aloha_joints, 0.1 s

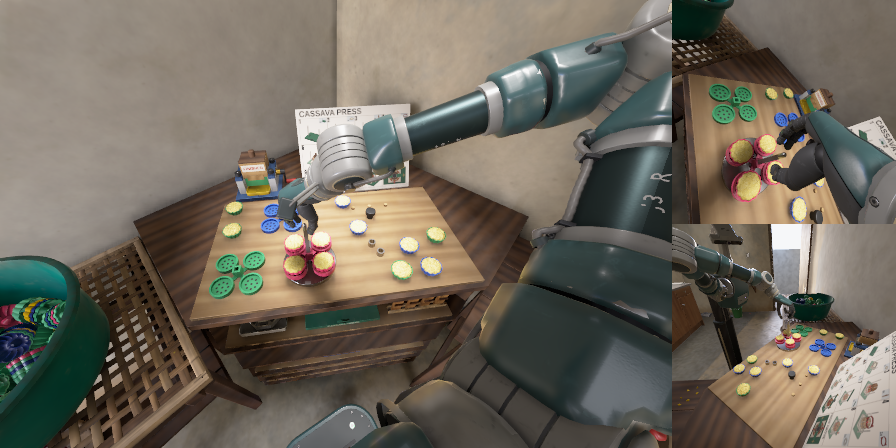R joints -32 129 35 131 -102 41 -126, 458 -135 196, 3 -5 -100, 91 42 0, 31, tips 15 23 124, 24 69 126, 6 69 126, -10 41 66, -21 39 60. Torso joints 682. Base. Head -28 46. Camera 123 -41 554, 61 -32 -72, -47 -88 0
[-0.562, 2.244, 0.607, 2.293, -1.777, 0.720, -2.201, 0.32, 0.015, 0.023, 0.124, 0.024, 0.069, 0.126, 0.006, 0.069, 0.126, -0.010, 0.041, 0.066, -0.021, 0.039, 0.060, 0.682, 0.000, 0.000, 0.000, -0.491, 0.806]

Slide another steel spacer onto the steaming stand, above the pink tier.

[-0.476, 2.135, 0.537, 2.284, -1.739, 0.791, -2.177, 0.27, 0.015, 0.028, 0.124, 0.023, 0.066, 0.126, 0.006, 0.066, 0.125, -0.010, 0.041, 0.065, -0.021, 0.039, 0.059, 0.682, 0.000, 0.000, 0.000, -0.490, 0.806]
